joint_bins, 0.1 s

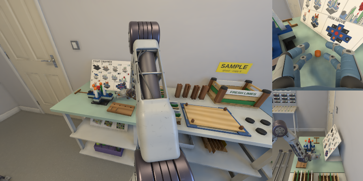R joints 46 41 120 136 50 -75, 863 -375 43, 89 -15 -42, -17 -99 0, 43, tips 18 -29 146, 18 30 146, -18 24 147, -18 -24 147. Torso joints 315. Base. Head -52 31. Camera 295 119 511, 52 -68 -51, -79 -61 0

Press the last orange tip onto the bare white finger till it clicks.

127 130 126 129 128 127 86 128 128 128 128 128 128 128 128 128 128 128 128 128 128 128 128 128 128
